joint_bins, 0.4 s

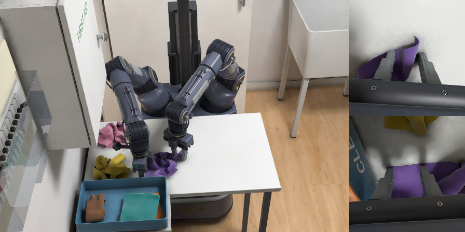R joints -2 44 10 62 -27 79 -68, 594 -197 894, 0 0 -100, -99 12 0, 42. L joints -38 50 -6 68 -12 74 -1, 503 -56 894, 0 0 -100, 62 78 0, 38. Torso joints 396. Base. Camera 1709 -53 2169, -75 -1 -66, 3 100 -5

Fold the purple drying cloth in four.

128 128 128 128 128 128 128 83 128 128 128 127 128 128 128 80 128 128 128 128
